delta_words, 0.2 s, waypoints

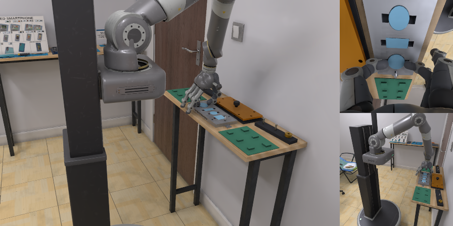R 178 556 1370, -6 99 12, -91 -1 -42, 37, tips 0 -32 158, 30 96 176, 0 29 160, -30 94 176. Base. Camera 1427, 1 40 91, 100 -3 0

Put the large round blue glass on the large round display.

R right 1 near 2 close 15t500504498i500500500m500491496r500500500 B500500500
